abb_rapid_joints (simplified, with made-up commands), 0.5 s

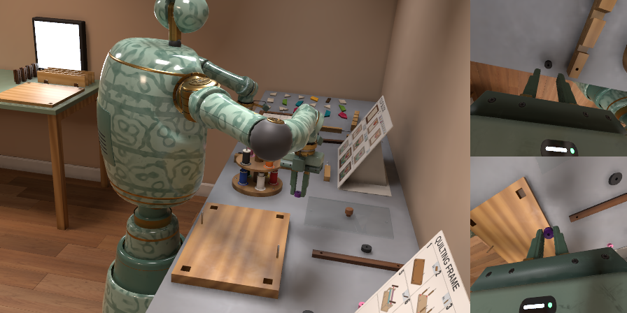R joints 105 88 -107 135 115 -101 36, 320 -364 164, -1 -1 -100, 68 -73 0, 19. L joints 84 55 -96 105 106 -92 43, 455 282 82, -1 1 -100, -58 -81 0, 33. Torso joints 333. Base. Camera -404 -1430 778, 40 83 -38, 91 -41 6
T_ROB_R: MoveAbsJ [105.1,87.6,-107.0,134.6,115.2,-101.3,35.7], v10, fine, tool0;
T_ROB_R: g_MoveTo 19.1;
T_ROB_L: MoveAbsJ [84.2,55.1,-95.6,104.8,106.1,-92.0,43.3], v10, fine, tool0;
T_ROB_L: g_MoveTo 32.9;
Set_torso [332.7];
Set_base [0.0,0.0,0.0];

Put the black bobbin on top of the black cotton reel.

T_ROB_R: MoveAbsJ [108.7,60.9,-108.8,130.9,117.5,-96.1,54.9], v300, fine, tool0;
T_ROB_R: g_MoveTo 14.4;
T_ROB_L: MoveAbsJ [84.1,55.0,-95.6,104.7,106.0,-91.9,43.2], v10, fine, tool0;
Set_base [-0.1,-0.2,0.0];
